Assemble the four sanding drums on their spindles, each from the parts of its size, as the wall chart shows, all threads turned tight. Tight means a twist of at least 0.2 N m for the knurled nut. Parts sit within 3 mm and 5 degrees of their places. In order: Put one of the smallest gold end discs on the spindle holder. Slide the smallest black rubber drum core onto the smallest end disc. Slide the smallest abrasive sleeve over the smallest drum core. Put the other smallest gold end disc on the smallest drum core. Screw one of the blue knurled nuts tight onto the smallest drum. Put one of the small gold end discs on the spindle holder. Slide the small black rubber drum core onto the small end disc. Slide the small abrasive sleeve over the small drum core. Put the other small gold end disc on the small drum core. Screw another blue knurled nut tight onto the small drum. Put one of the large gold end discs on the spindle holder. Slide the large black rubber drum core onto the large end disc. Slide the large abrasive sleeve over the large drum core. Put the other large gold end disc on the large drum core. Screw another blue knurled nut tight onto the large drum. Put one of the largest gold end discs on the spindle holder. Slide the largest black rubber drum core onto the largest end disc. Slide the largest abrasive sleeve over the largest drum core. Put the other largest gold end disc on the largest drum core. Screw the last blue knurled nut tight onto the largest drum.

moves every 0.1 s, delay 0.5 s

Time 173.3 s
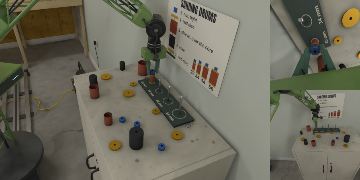C536 R522648490500600500410500456032e422526490

R500500500500540500500
R500500500500539500500
R500500500500539500500
R500500500500539500500
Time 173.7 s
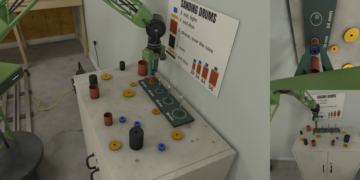C536 R522648490500600500418500442026e422526490

R500500500500539500500
R500500500500539500500
R500500500500539500500
R500500500500539500500
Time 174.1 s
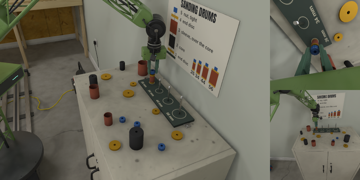C536 R522648490500600500400500499025e422526490

R500500500500539500500
R500500500500539500500
R500500500500539500500
R500500500500539500500
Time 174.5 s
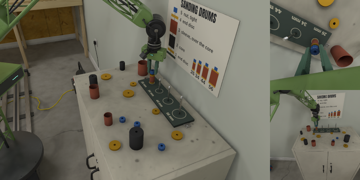C536 R522648490500600500417500556025e422527490

R500500500500539500500
R500500500500539500500
R500500500500539500500
R500500500500539500500
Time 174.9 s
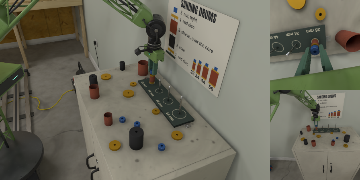C536 R522648490500600500464500593025e422527490

R500500500500539500500
R500500500500539500500
R500501500500539500500
R500501500500538500500
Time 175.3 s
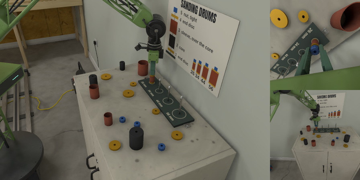C536 R522648490500600500524500597025e422527490

R500501500500538500500
R500501500500539500500
R500501500500539500500
R500501500500539500500
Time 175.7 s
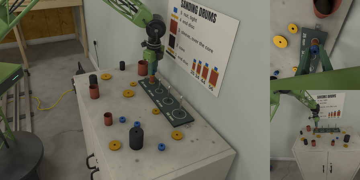C536 R522648490500600500575500566025e422527490

R500501500500539500500
R500501500500539500500
R500501500500529500500
R500501500500512500500
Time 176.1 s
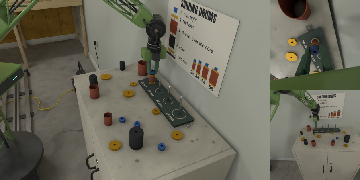C536 R522648490500600500599500513025e422527490

hold
R500500500500500500500
hold
R500500500500500500510
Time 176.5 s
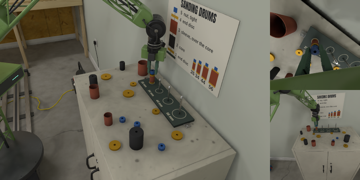C536 R522648490500600500590500456025e422527490

R500500500500489500507
R500500500500473500500
R500500500500463500500
R500500500500461500500
R500500500500461500500
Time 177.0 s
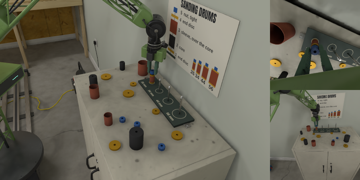C536 R522648490500600500587500451026e422527490

R500500500500461500500
R500500500500460500500
R500500500500460500500
R500500500500461500500
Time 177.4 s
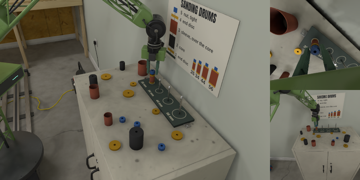C536 R522648490500600500600500491032e422527490

R500500500500461500500
R500500500500461500500
R500500500500461500500
R500500500500461500500
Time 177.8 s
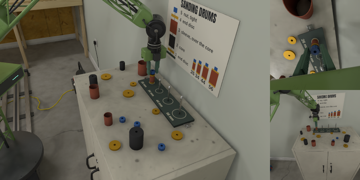C536 R522648490500600500586500550032e422527490

R500500500500461500500
R500500500500461500500
R500500500500461500500
R500500500500461500500
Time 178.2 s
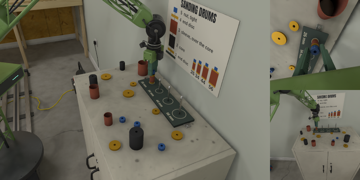C536 R522648490500600500542500591032e422527490

R500500500500461500500
R500500500500461500500
R500500500500461500500
R500500500500461500500
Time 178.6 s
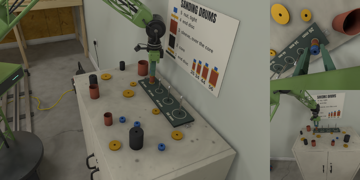C536 R522648490500600500483500599032e422527490

R500501500500461500500
R500501500500460500500
R500500500500460500500
R500499500500461500500
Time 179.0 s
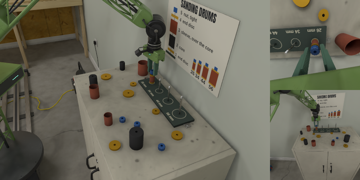C536 R522648490500600500430500571032e422527490

R500500500500461500500
R500500500500461500500
R500500500500461500500
R500500500500461500500
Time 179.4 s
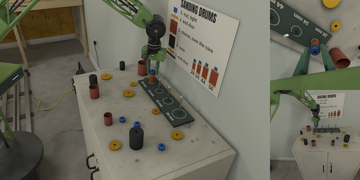C536 R522649490500600500402500518032e422527490

R500500500500463500500
R500500500500476500500
hold
hold
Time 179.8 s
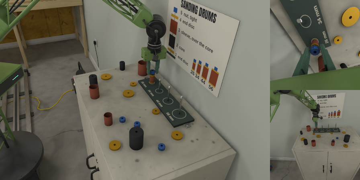C536 R522649490500600500409500458032e422527490

R500500500500500499468
hold
hold
R500500500
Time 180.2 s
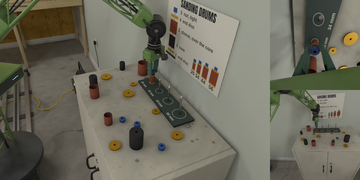C536 R522648490499600500436500424032e422527490

hold
hold
R500500500500517501500
R500500500500534500500
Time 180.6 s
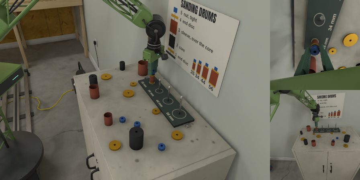C536 R522649490500600500436500423026e422526490

R500500500500540500500
R500500500500540500500
R500500500500540500500
R500500500500540500500
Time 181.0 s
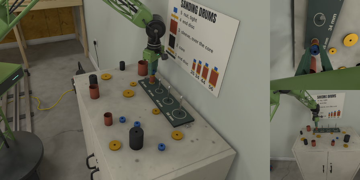C536 R522649490500600500428500431025e422527490

R500500500500540500500
R500500500500540500500
R500500500500540500500
R500500500500540500500
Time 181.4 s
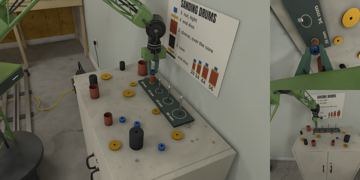C536 R522649490500600500401500485025e422527490

R500500500500539500500
R500500500500539500500
R500500500500540500500
R500500500500540500500
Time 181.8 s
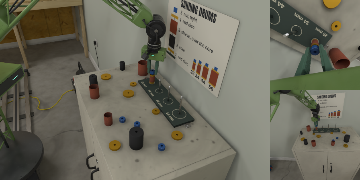C536 R522649490500600500411500546025e422527490

R500500500500540500500
R500500500500540500500
R500500500500540500500
R500500500500540500500
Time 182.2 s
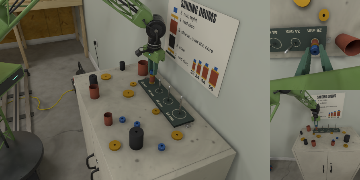C536 R522649490500600500454500589025e422527490

R500500500500540500500
R500500500500540500500
R500500500500540500500
R500500500500540500500
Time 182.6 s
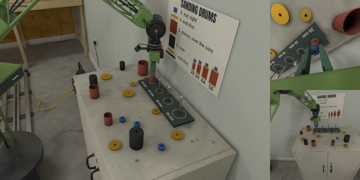C536 R522649490500600500514500599025e422527490

R500500500500540500500
R500500500500540500500
R500500500500540500500
R500500500500539500500
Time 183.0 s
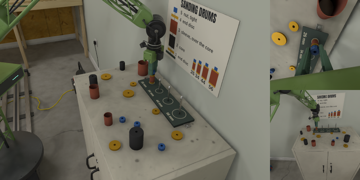C536 R522649490500600500569500573025e422527490

R500500500500537500500
R500500500500535500500
R500500500500533500500
R500500500500527500500
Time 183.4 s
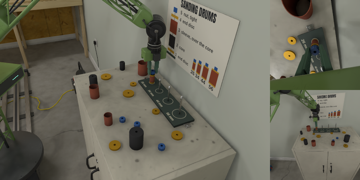C536 R522649490500600500598500521025e422527490

R500500500500519500500
R500500500500511500500
hold
hold
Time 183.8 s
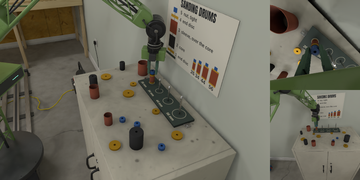C536 R522649490500600500595500468026e422527490

hold
hold
hold
hold
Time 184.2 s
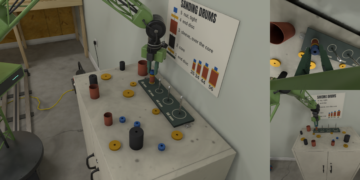C536 R522649490500600500587500451025e422527490

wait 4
R500500500500504500500
R500500500500510500500
R500500500500514500500
R500500500500513500500
R500500500500509500500
R500500500500506500500
R500500500500506500500
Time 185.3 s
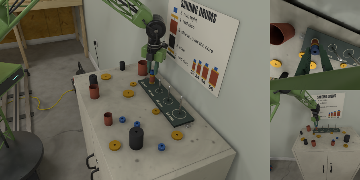C536 R522649490500600500584500445026e422527490

R500500500500506500500
R500500500500510500500
R500500500500512500500
R500500500500509500500
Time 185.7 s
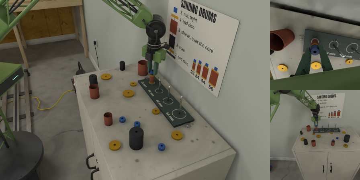C536 R522649490500600500575500434025e422527490

R500500500500496500500
hold
hold
hold
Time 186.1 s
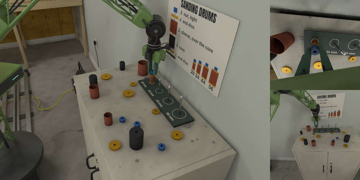C536 R522649490500600500566500425025e422527490

hold
R500500500500500500515
hold
hold
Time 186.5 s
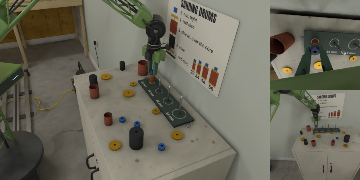C536 R522649490500600500568500427025e422527490

hold
hold
hold
R500500500500499500500
R500500500500498500500
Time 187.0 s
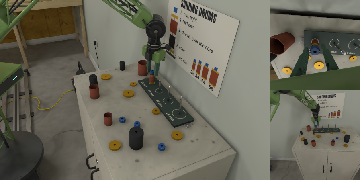C536 R522649490500600500568500427040e422527490

hold
hold
hold
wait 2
R500500500500500500460
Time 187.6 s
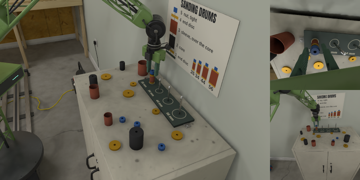C536 R522649490500600500570500428040e422527490

hold
hold
hold
hold
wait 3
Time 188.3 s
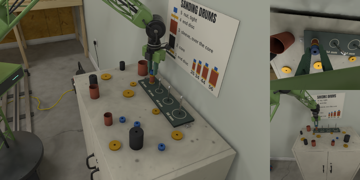C536 R522649490500600500570500428025e422527490

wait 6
R500500500500500500515
hold
hold
hold
hold
hold
R500500500500499500500
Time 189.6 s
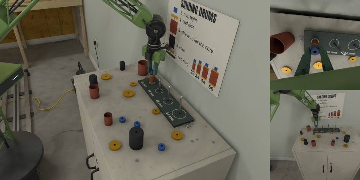C536 R522649490500600500570500428037e422527490

R500500500500498500500
hold
hold
hold
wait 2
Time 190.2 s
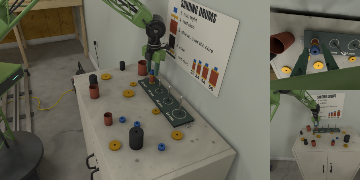C536 R522649490500600500570500429040e422527490

R500500500500500500460
hold
hold
hold
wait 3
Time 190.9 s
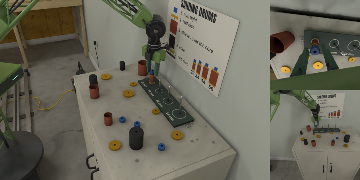C536 R522649490500600500571500429032e422527490

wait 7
R500500500500502500500
R500500500500506500500
R500500500500509500500
R500500500500499500500
hold
hold
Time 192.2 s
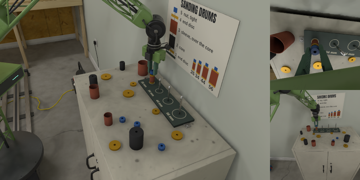C536 R522649490500600500571500429025e422527490

hold
hold
R500500500500499500515
hold
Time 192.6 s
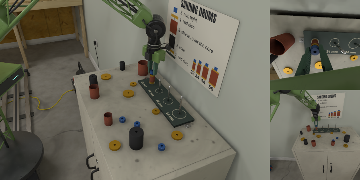C536 R522649490500600500568500427025e422527490

hold
hold
hold
hold
R500491500
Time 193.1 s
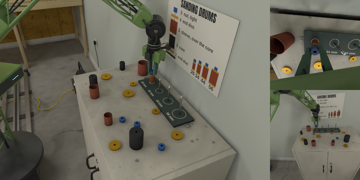C536 R522649490500600500569500428027e422527490

R500482500500499500500
R498481500500493500500
R497486500500487500505
R494489500500484500500
R492491499500483500500
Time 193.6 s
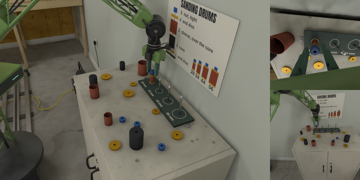C536 R522648490500600500569500428040e421526490

R491495499500482500500
R491497500500482500500
R490497500500482500500
R491499499500482500500
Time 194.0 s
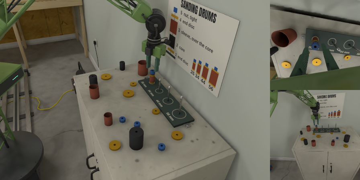C536 R521641490500600500578500438043e418522490

R491500499500482500500
R491500500500482501500
R492499500500482500500
R492500499500482500500
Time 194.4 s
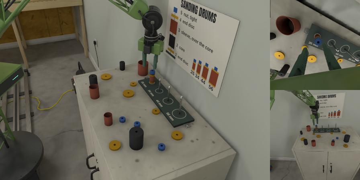C536 R517639490500600500592500462045e415519489

R491500499500482500500
R492501500500482500500
R492501500500482500500
R492502500500482500500
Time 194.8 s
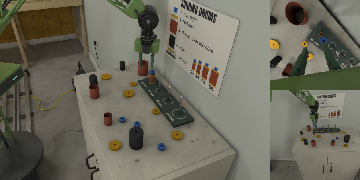C536 R513638490500600500599500489045e413516489

R493502499500482500500
R493502499500482500500
R492503500500483500500
R493503500499483500500
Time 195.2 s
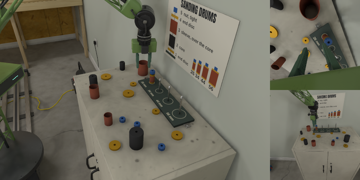C536 R509639489500600500598500518045e410514489

R493503499499482500500
R493504500500482500500
R494505500500482500500
R495506500500482501500
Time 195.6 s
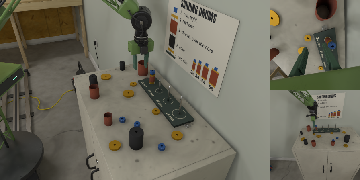C536 R506640489500600501590499544045e409512489

R495507500500482501500
R495507499500482500500
R495507499500482500500
R496508500500482500500
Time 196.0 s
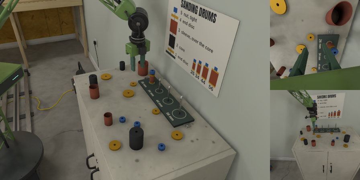C536 R502641489501600500574500567045e408511489

R497509500500483500500
R496509500500483500500
R497509500500482500500
R498510500500482500500
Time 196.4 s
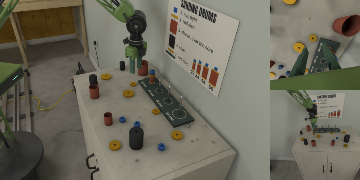C536 R500645488500600500552500585045e408512489

R498512500500482500500
R498513500500483500500
R499515500500488500500
R499516500500494500500
